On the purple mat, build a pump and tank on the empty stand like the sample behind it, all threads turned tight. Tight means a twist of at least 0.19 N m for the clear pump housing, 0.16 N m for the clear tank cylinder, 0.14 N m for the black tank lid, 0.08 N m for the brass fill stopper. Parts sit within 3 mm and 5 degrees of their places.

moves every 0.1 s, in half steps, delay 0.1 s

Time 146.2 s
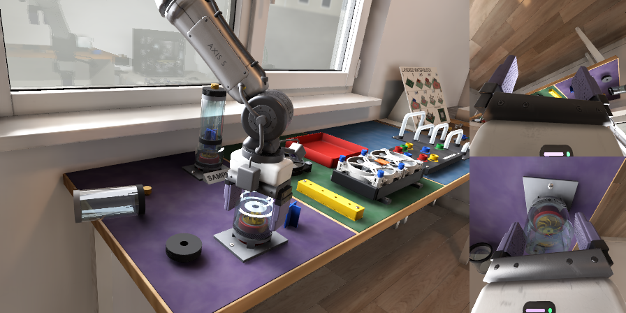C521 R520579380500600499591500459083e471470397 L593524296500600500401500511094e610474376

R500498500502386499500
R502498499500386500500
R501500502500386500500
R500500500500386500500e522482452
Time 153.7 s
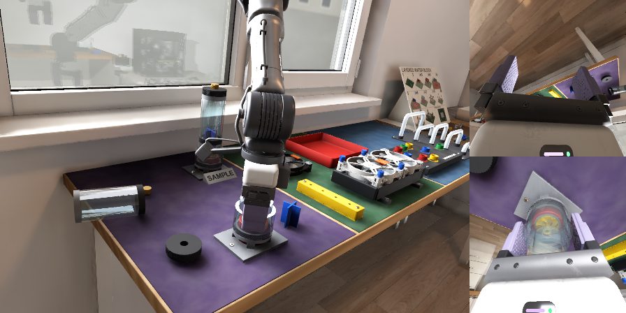C521 R520580379500600500514500599071e518481442 L593524296500600500401500511094e610473376

R501500502500514500500
R501500502500510500500
R501500502500506500500
hold
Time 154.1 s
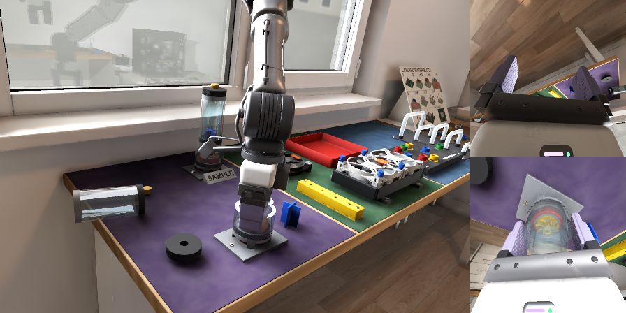C521 R520580379500600500524500597071e520480442 L593524296500600500401500511094e610473376

hold
R501500502500500500512
hold
hold
hold
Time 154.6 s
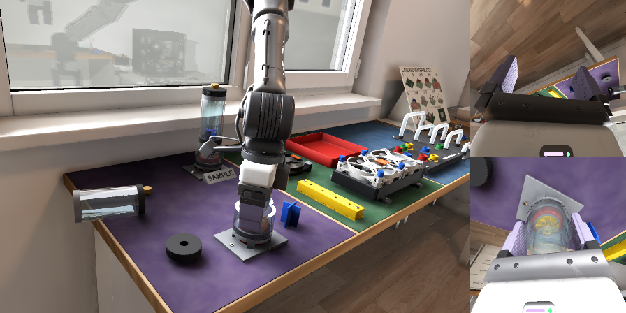C521 R520580380500600500524500597078e520480442 L593524296500600500401500511094e610473376

hold
hold
R499500498500474500500
R499500498500428500500e449506502
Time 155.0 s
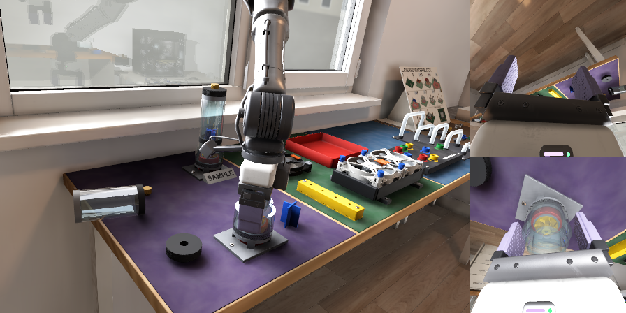C521 R520580380500600500518500598083e519480442 L593524296500600500401500511094e610473376

R498500499500396500500
R498500501500384500500
R500500500500382500500
R500500500500382500500e422500480
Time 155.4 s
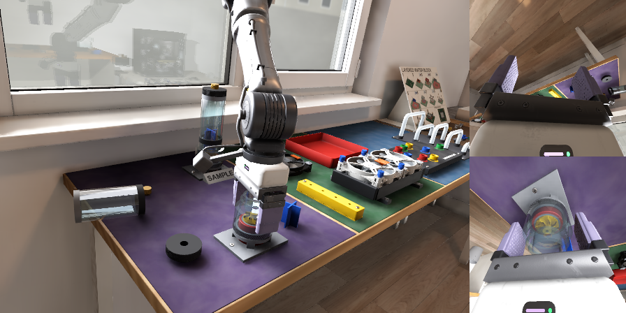C521 R520580379500600500442500581083e504481441 L593524296500600500401500511094e610474376

R498500501499382498500
R498500501499382498500
R500500500500384500500
R502500499500384500500
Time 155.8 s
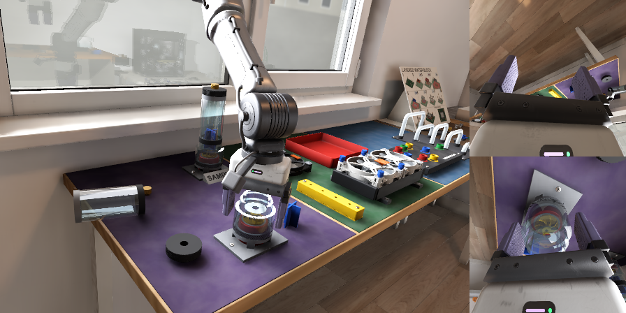C521 R520580379500600499400500509083e490481434 L593524296500600500401500511094e610474376

R500500500502408499484
R498500501502454499500
hold
hold
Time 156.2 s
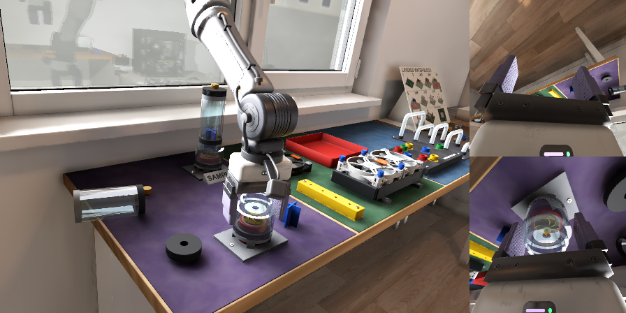C521 R519580380500600500406500467072e484480430 L593524296500600500401500511094e610474376

hold
hold
R499500498500526500500
R499500498500572500494
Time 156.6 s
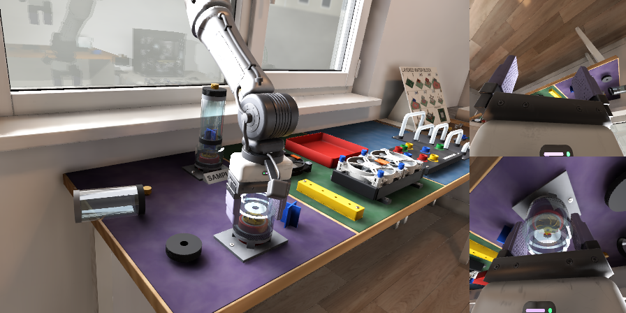C521 R520580380500600500404500473071e485480431 L593524296500600500401500511094e610474376

R499500498500606500500
R499500498500616500500e555506535
R499500498500618500500
R498500499500618500500
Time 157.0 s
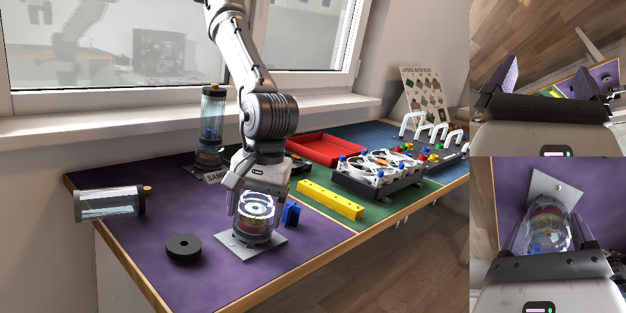C521 R520580380500600500414500552071e497481438 L594524296500600500401500511094e610474376

R498498499500610500500
R496498499500594500500
R496498499500580500500e546498508
R496498499500570500500
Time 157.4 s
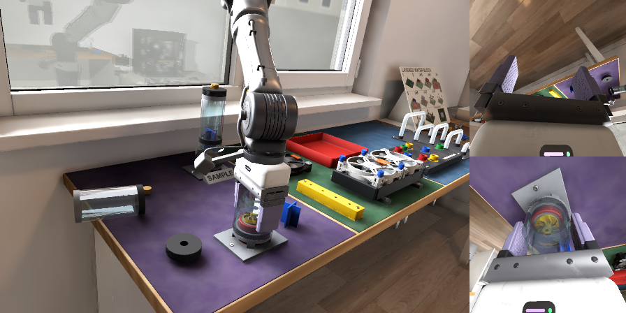C521 R520580379500600500469500595071e510481442 L594524296500600500401500511094e610474376

R496498501500560500500
R496498501500550500500
R494498502500540500500
R494498502500530500500
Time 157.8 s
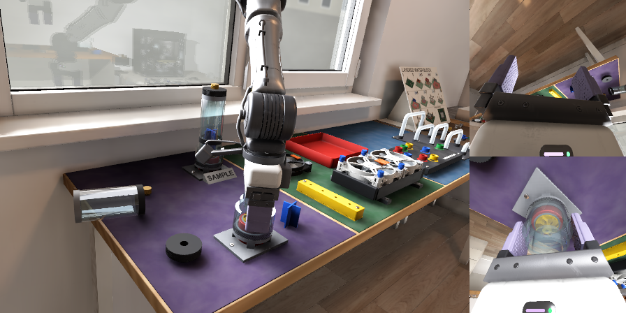C521 R520580379500600500507500600071e517481442 L594524296500600500401500511094e610473376

R494498502500522500500
R494498502500514500500
R495498504500508500500
hold
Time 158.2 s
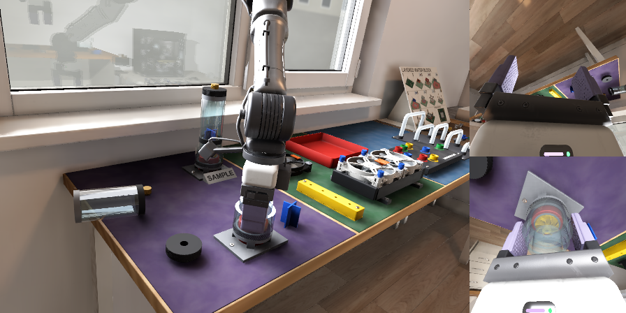C521 R520580379500600500520500598071e519480442 L594524296500600500401500511094e610473376

hold
R497500503500500500500
hold
hold
hold
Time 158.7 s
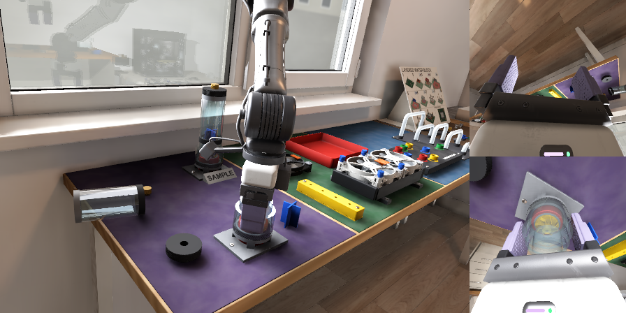C521 R520580379500600500521500598071e520480442 L594524296500600500401500511094e610473376

R497500503500498500512
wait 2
R498500501
R503498497500494500500
R501498498500460500500
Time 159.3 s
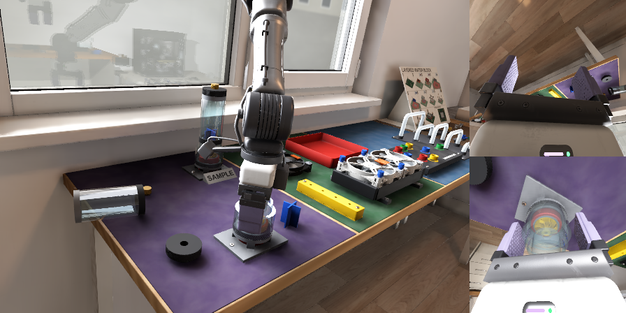C521 R520580380500600500520500598083e519480442 L593524296500600500401500511094e610473376

R498498501500418500500
R496500501500394500500
R500500500500388500500
R502500499500388500500e424502486
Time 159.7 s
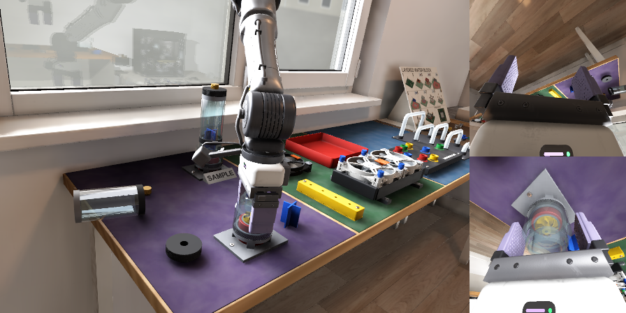C521 R519580379500600500462500593083e507481441 L593524296500600500401500511094e610473376

R500500500500390500500
R498500499500390500500
R500500500501388498500
R500500500501388498500
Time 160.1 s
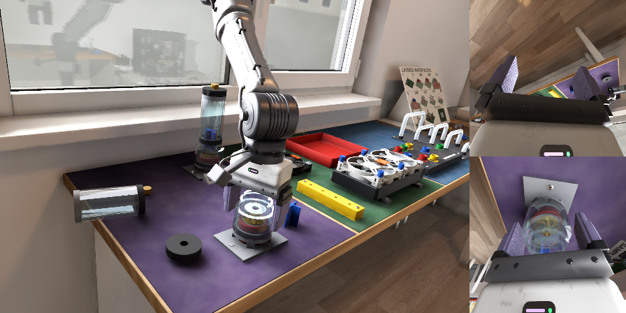C521 R520580379499600500407500536083e493481436 L593524296500600500401500511094e610474376

R500500500500392500484
R500500500500424500500
hold
hold
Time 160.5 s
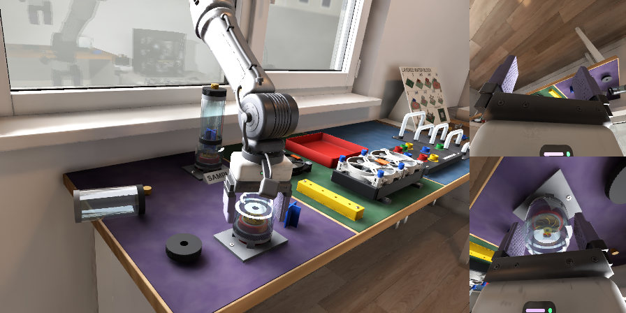C521 R520580379500600500404500473073e486480431 L593524296500600500401500511094e610474376

R498500501500500500500
hold
R498500501500504500494
R500500500500540500500
R500500500500586500500
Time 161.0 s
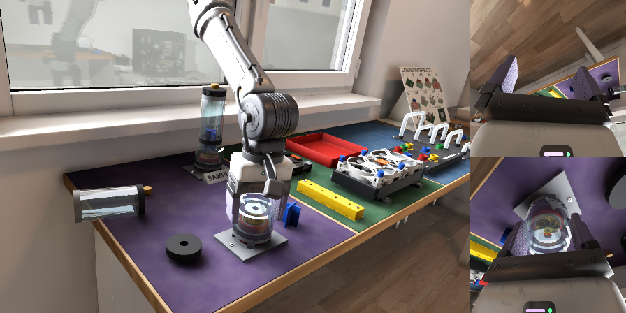C521 R520580379500600500403500476072e487480432 L593524296500600500401500511094e610474376

R500500500500612500500e551506534
R500500500500616500500
R498500501500616500500
R498498501500618500500
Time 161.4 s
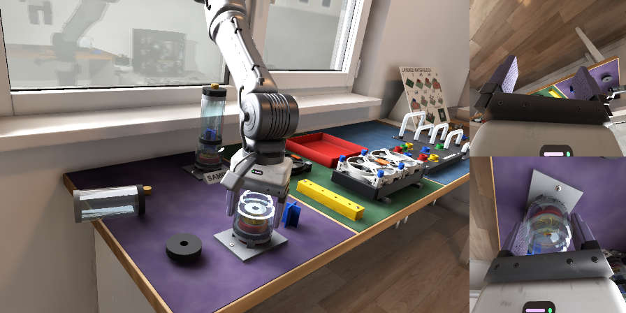C521 R520580379500600500415500552072e499481439 L593524296500600500401500511094e610474376

R498498501500606500500
R498498501500590500500
R498498501500576500500
R496498501500568500500
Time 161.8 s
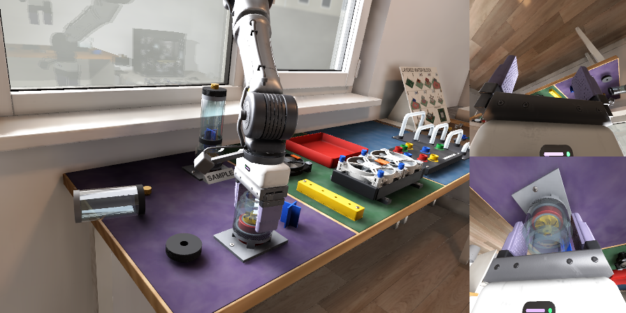C521 R520580379500600500472500596072e512481442 L594524296500600500401500511094e610474376

R496498501500556500500e530496502
R496498501500546500500
R496498501500536500500
R497498503500528500500
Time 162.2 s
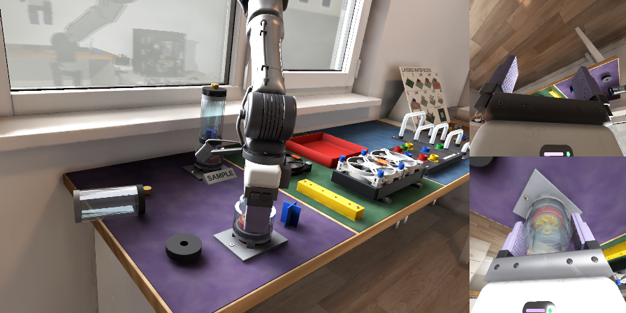C521 R520580379500600500511500599072e519481442 L594524296500600500401500511094e610473376

R497498503500520500500
R497498503500512500500
R497498503500506500500
hold
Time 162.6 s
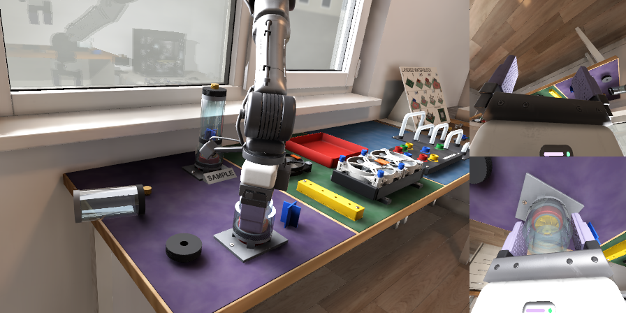C521 R520580379500600500524500597072e521480441 L594524296500600500401500511094e610473376

hold
R499500502500500500500
hold
hold
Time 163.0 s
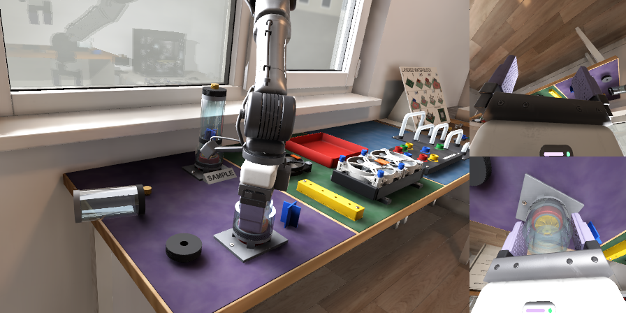C521 R520580379500600500526500597072e521480441 L594524296500600500401500511094e610473376

hold
R499500502500498500511
hold
hold
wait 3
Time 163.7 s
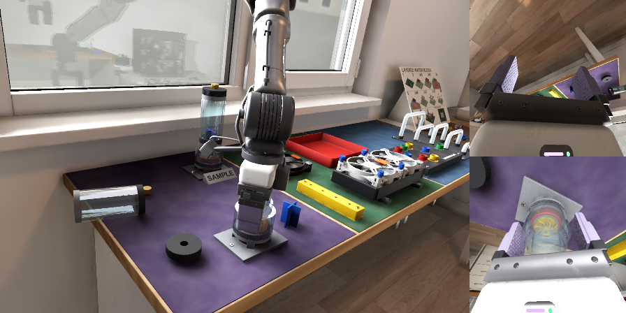C521 R520580380500600500525500597083e521480442 L593524296500600500401500511094e610473376

R501500498500488500500
R499500498500450500500
R498500499500412500500
R496500499500392500500
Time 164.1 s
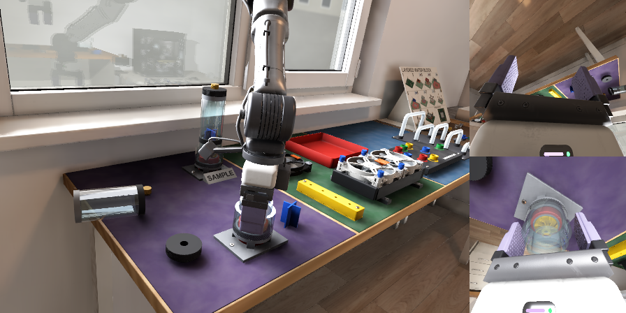C521 R520580379500600500502500600083e515481442 L593524296500600500401500511094e610473376

R498500501499390498500
R501500502499390498500e424502488
R500500500500390500500
R499500498500390500500
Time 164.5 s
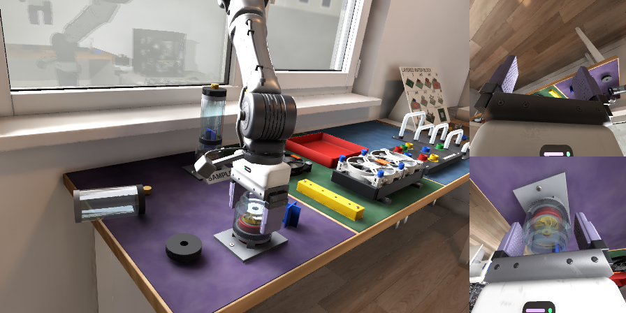C521 R520580380500600500429500570083e500481439 L593524296500600500401500511094e610473376

R502500499502392499500
R500500500500392500500
R500500500500390500500
R500498500500390500500
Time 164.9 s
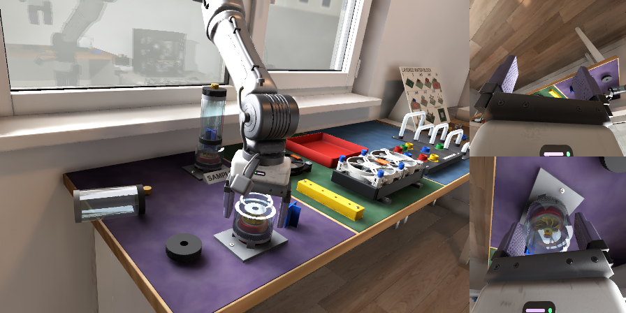C521 R520580380500600500400500498083e488480433 L593524296500600500401500511094e610473376

R500498500502400499485
R500500500502440499500
R500502500499478498500
R500500500499498498500
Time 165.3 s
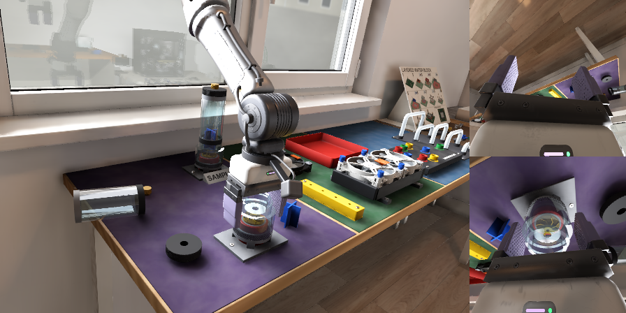C521 R520580379500600500417500444083e483479428 L593524296500600500401500511094e610473376

hold
hold
R500500500
hold
R500500500500510500494
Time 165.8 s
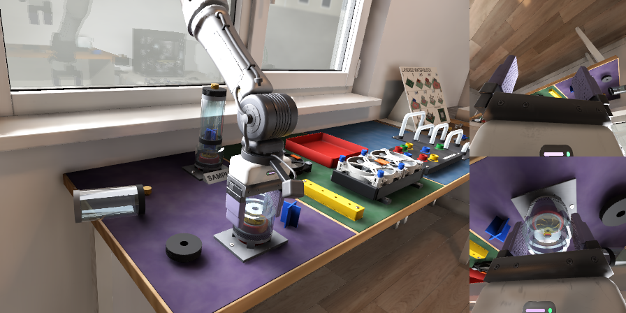C521 R520580380500600500417500444072e482479428 L593524296500600500401500511094e610473376

R500500500500550500500e516504514
R501500498500590500500
R499500498500610500500
R499500498500612500500
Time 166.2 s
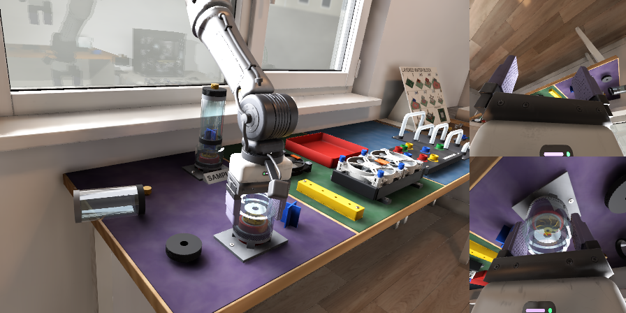C521 R520580380500600500401500485072e489480433 L593524296500600500401500511094e610473376

R499500498500612500500
R499500498500612500500
R498500499500612500500e560504523
R498500499500610500500
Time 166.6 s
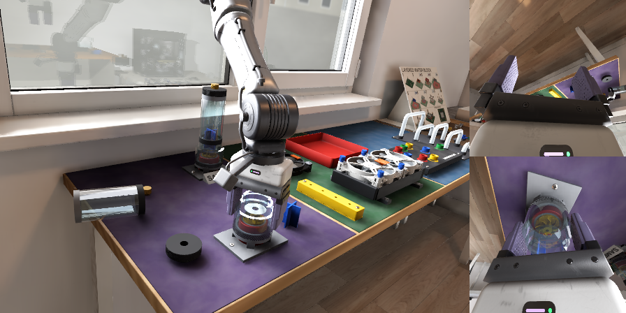C521 R520580380500600500421500561072e502481440 L594524296500600500401500511094e610473376

R495500497500604500500
R498500501500592500500
R501500502499582498500
R503500503499570498497
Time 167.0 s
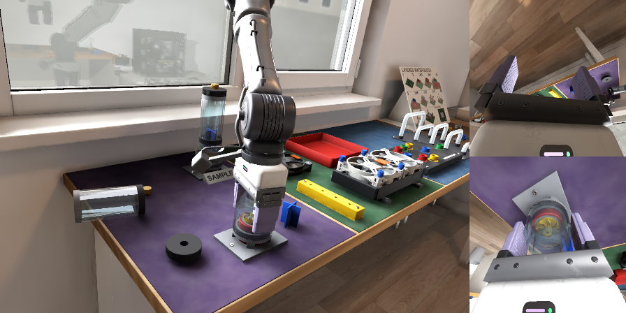C521 R519580379500600500476500597071e513481441 L593524296500600500401500511094e610473376

R505500503500562500500
R501500502500552500500
R496500501500540500494e516498500
R499500502500530500500
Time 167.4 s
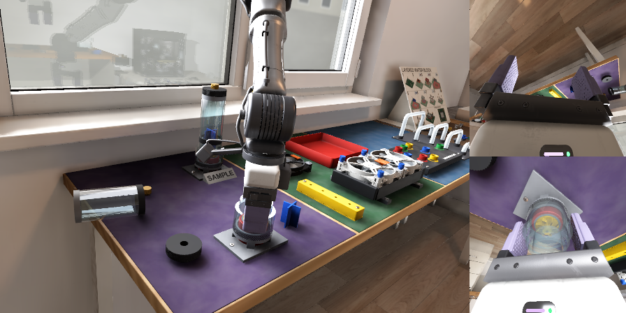C521 R520580379500600500514500599071e519481441 L593524296500600500401500511094e610473376

R499500502500522500500
R501500502500518500500
hold
hold
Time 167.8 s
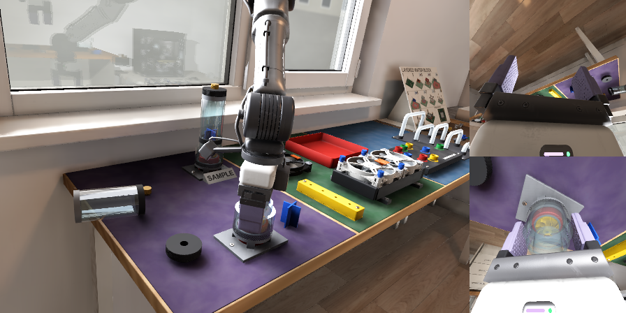C521 R520580379500600500525500597072e521480441 L593524296500600500401500511094e610474376

hold
hold
R501500502500506500511
hold
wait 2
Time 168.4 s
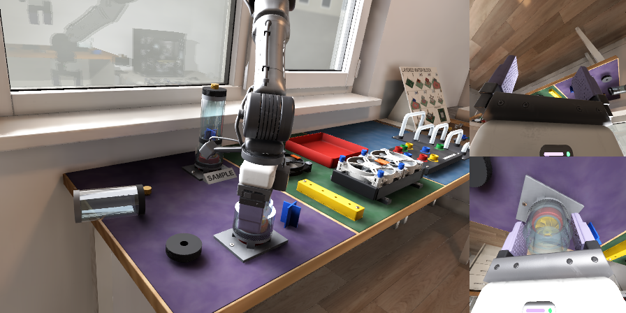C521 R519580380500600500526500597079e521480441 L593524296500600500401500511094e610474376

hold
hold
hold
hold
R499462498
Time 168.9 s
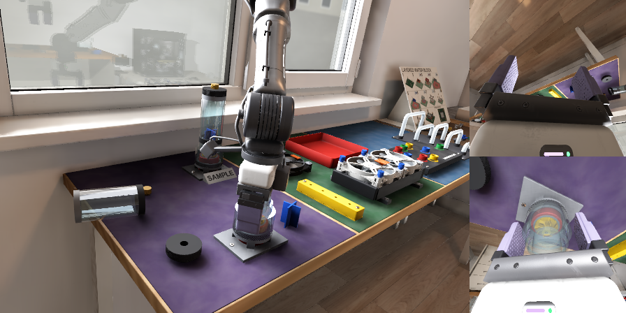C521 R520580380500600500528500596083e521480441 L593524296500600500401500511094e610474376

R504426501500498500471
R522414519500488500500
R544424538500474500500
R570454558500458500500e506476569
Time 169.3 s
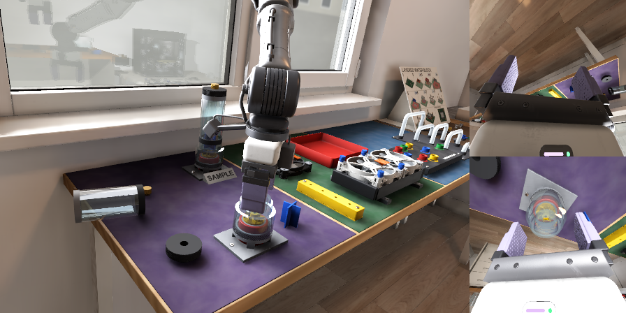C521 R522566382500600500522500597083e525477454 L593524296500600500401500511094e610473376

R583488569500448500500
R575524560502450499500
R556546545502460499500
R529554521500476500500
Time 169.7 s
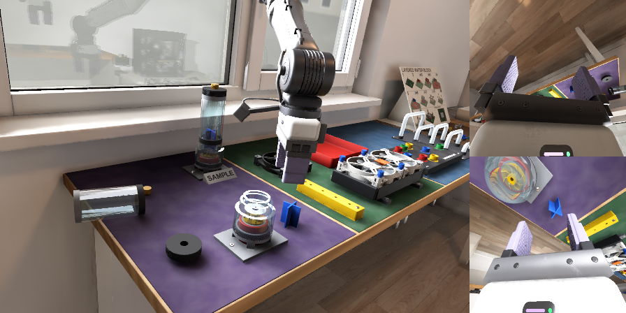C521 R538566394500600500489500599054e525474460 L594524296500600500401500511094e610473376

R508548508
R500528500
hold
hold
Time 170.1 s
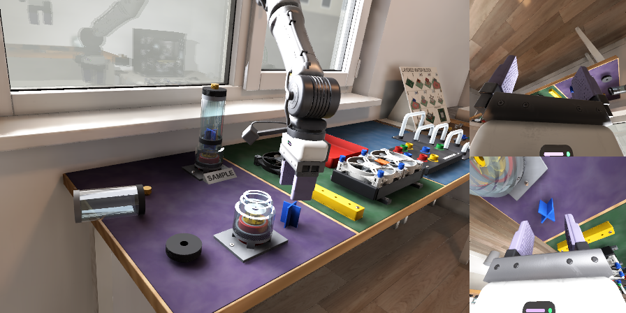C521 R540574396500600500482500598054e524476457 L593524296500600500401500511094e610473376

hold
R498512501500502500500
R498524501500504500500
R500538500500504500500
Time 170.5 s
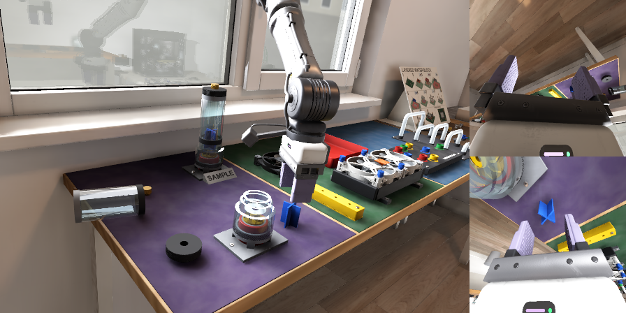C521 R540576396500600500483500599054e524476455 L593524296500600500401500511094e610473376

R499546498
R500540500
R500526500
R500514500
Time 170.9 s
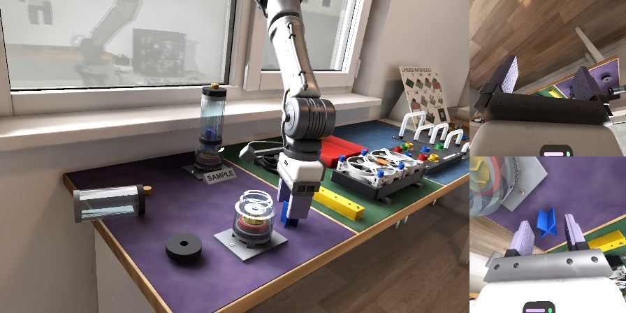C521 R540584396500600500484500599054e525478449 L593524296500600500401500511094e610473376

hold
hold
hold
R499500502500500500471
hold
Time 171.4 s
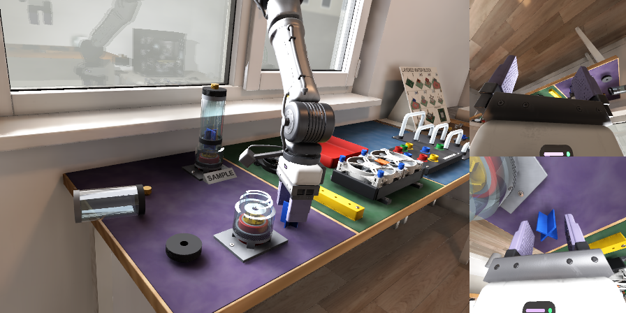C521 R540585396500600500484500599054e524478449 L593524296500600500401500511094e610473376

hold
hold
hold
hold
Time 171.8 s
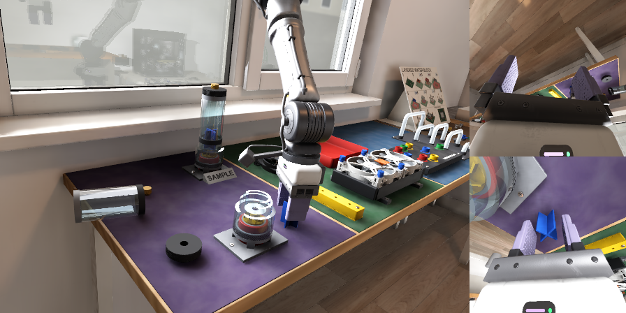C521 R540585396500600500484500599037e524478449 L593524296500600500401500511094e610473376

hold
hold
R500494500
R500466500500500500495
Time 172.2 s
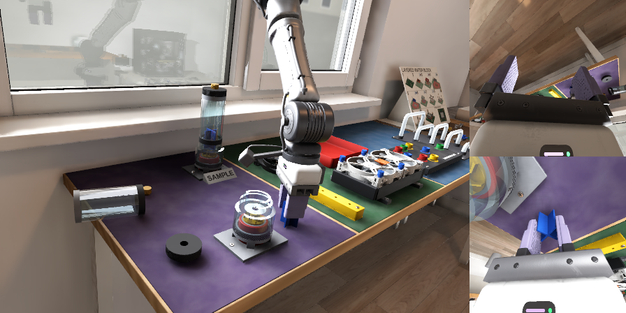C521 R540584396500600500484500599028e524478449 L593524296500600500401500511094e610473376

R501436502e497486551
R501410502500504500500e499480565
R497396497500506500500
R488396487500512500500
